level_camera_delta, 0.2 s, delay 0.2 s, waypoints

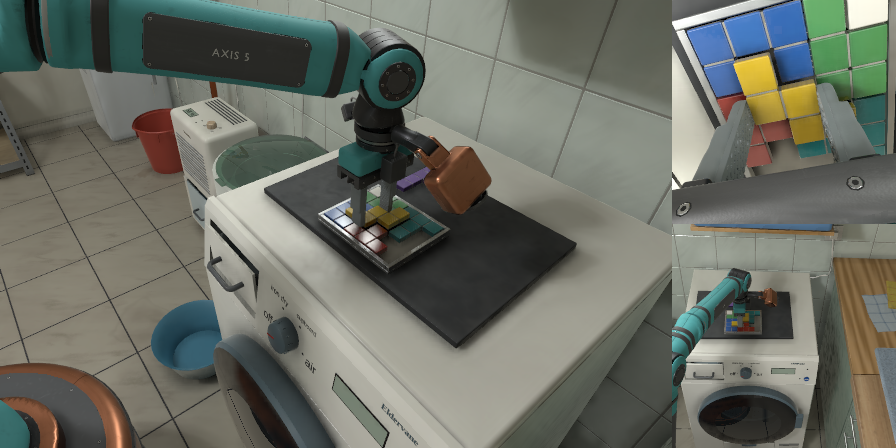R 63 433 572, 0 100 -1, 77 1 64, 48. Camera 483, 1 63 78, 100 -1 0

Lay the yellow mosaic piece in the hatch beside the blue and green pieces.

R500505500500499500490
